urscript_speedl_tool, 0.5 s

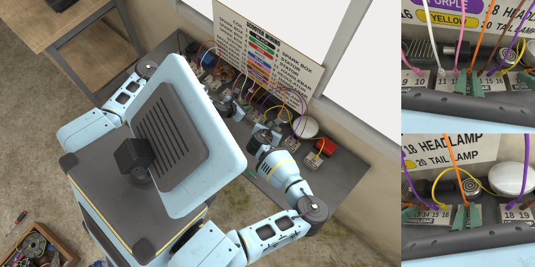R 206 1136 532, 43 63 64, 83 -1 -55, 10. L 102 1136 635, 64 63 44, 56 2 -83, 10. Base. Camera 1189, -9 91 41, 100 10 0

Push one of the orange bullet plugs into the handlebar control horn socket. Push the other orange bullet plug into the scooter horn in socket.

speedl(in_tool([0.003, 0.000, 0.000, 0.00, 0.02, 0.00]), a=5) # right
rq_move(255) # right
speedl(in_tool([0.004, 0.001, -0.001, -0.01, 0.02, -0.01]), a=5) # left
rq_move(255) # left
set_base([0.000, 0.000, 0.000])
